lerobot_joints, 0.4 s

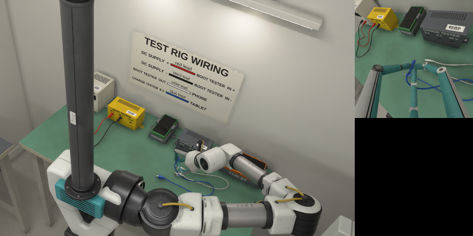R joints 105 69 -123 122 -101 31 -24, 487 -130 124, 41 48 -77, -6 -83 -55, 2, tips 0 -14 198, 5 1 200, -2 1 199. Torso joints 387. Base. Camera -427 -312 1233, 71 18 -68, 38 -91 16
{"j1.pos": 105.0, "j2.pos": 68.6, "j3.pos": -123.0, "j4.pos": 121.6, "j5.pos": -100.7, "j6.pos": 31.1, "j7.pos": -23.9, "grip.pos": 1, "thumb_x.pos": 0.0, "thumb_y.pos": -13.8, "thumb_z.pos": 198.3, "index_x.pos": 4.9, "index_y.pos": 1.2, "index_z.pos": 200.0, "middle_x.pos": -2.5, "middle_y.pos": 1.5, "middle_z.pos": 198.9, "t1.pos": 386.9, "forward.pos": 0.0, "left.pos": 0.0, "turn_left.pos": 0.0}

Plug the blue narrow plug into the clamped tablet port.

{"j1.pos": 103.2, "j2.pos": 68.6, "j3.pos": -122.3, "j4.pos": 118.9, "j5.pos": -101.2, "j6.pos": 27.5, "j7.pos": -22.0, "grip.pos": 8, "thumb_x.pos": 0.0, "thumb_y.pos": -0.3, "thumb_z.pos": 193.9, "index_x.pos": -18.2, "index_y.pos": -10.8, "index_z.pos": 188.9, "middle_x.pos": 17.5, "middle_y.pos": -10.4, "middle_z.pos": 188.9, "t1.pos": 386.9, "forward.pos": 0.0, "left.pos": -0.2, "turn_left.pos": 0.0}
